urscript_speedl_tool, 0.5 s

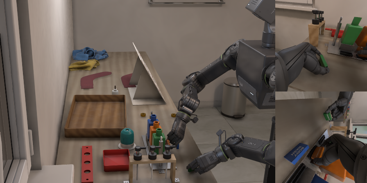R 148 796 1495, -63 77 5, 10 15 -98, 25, tips 12 14 105, 12 65 105, 5 38 53, -9 36 47, -18 35 42. L 234 810 1346, -44 71 55, 78 0 63, 27, tips 13 -10 105, 12 -64 106, 5 -36 62, -9 -34 56, -18 -33 50. Base. Camera 835, 1 35 94, 100 -2 0

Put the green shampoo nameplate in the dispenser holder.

speedl(in_tool([0.004, -0.006, 0.015, -0.19, 0.12, 0.13]), a=5) # right
rq_move(224) # right
set_thumb([0.000, 0.000, 0.000]) # right
set_index([0.000, 0.000, 0.000]) # right
set_middle([0.000, 0.000, 0.000]) # right
set_ring([0.000, 0.000, 0.000]) # right
set_little([0.000, 0.000, 0.000]) # right
speedl(in_tool([0.027, 0.005, -0.017, -0.13, 0.00, 0.12]), a=5) # left
rq_move(221) # left
set_thumb([0.002, -0.033, -0.006]) # left
set_index([0.004, 0.028, -0.008]) # left
set_middle([0.000, 0.000, -0.010]) # left
set_ring([0.000, 0.000, -0.007]) # left
set_little([0.001, 0.000, -0.007]) # left
set_base([0.000, 0.000, 0.000])
